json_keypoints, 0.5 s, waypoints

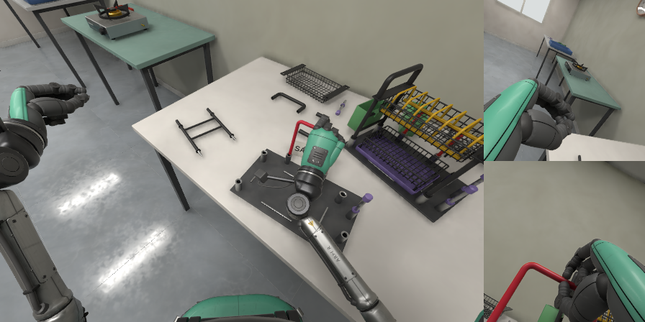R 516 -235 187, 84 -47 -29, 24 -16 96, 0, tips 18 38 106, 18 57 108, 6 44 65, -10 41 59, -22 38 54. L 505 298 306, 82 -43 -37, -52 -83 -19, 0, tips 16 -45 121, 24 -54 125, 6 -52 124, -9 -40 58, -21 -37 54. Base. Head -3 45. Camera 128 -4 546, 63 -4 -78, -5 -100 1
{"right": {"points": [415.4, -178.4, 221.2, 513.3, -233.2, 177.4, 518.0, -236.4, 196.6], "thumb": [17.8, 37.8, 105.8], "index": [18.4, 56.7, 108.1], "middle": [6.5, 43.6, 65.2], "ring": [-9.7, 40.7, 58.8], "little": [-21.5, 38.1, 54.2]}, "left": {"points": [406.4, 349.6, 350.6, 500.0, 289.6, 304.2, 510.4, 306.2, 308.0], "thumb": [15.8, -44.7, 121.1], "index": [23.5, -54.3, 125.3], "middle": [5.6, -52.0, 123.6], "ring": [-9.4, -40.5, 58.1], "little": [-20.8, -37.4, 53.9]}, "base": [0.0, 0.0, 0.000], "head": [-0.055, 0.780]}

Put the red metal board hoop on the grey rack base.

{"right": {"points": [415.4, -180.2, 211.0, 513.9, -233.9, 167.3, 518.5, -237.4, 186.7], "thumb": [19.0, 44.9, 101.0], "index": [19.6, 48.9, 103.8], "ring": [-9.8, 40.8, 58.6], "little": [-21.2, 38.2, 54.2]}, "left": {"points": [407.2, 349.5, 352.3, 500.4, 289.5, 305.1, 510.8, 306.1, 308.8], "thumb": [16.1, -47.9, 119.9], "index": [23.3, -53.0, 124.8], "middle": [5.5, -50.3, 122.8], "ring": [-9.6, -40.6, 57.8], "little": [-20.3, -37.3, 54.0]}, "base": [0.1, 0.0, 0.000]}
